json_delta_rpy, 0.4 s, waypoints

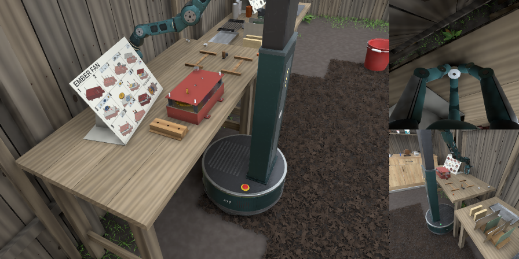R 567 175 836, 0 0 -100, -82 -57 0, 20, tips 0 -17 152, 16 9 152, -17 10 152. Base. Camera -366 1185 1543, 39 -66 -64, -88 -47 -6

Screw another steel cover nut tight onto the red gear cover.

{"arm": {"position": {"x": -7.4, "y": -2.4, "z": 37.9}, "rotation": {"roll": 0.1, "pitch": 0.0, "yaw": 2.0}, "grip": 0.03, "thumb": {"thumb_x": 0.0, "thumb_y": 9.2, "thumb_z": -4.3}, "index": {"index_x": -12.2, "index_y": -6.5, "index_z": -6.3}, "middle": {"middle_x": 11.3, "middle_y": -6.6, "middle_z": -5.5}}}
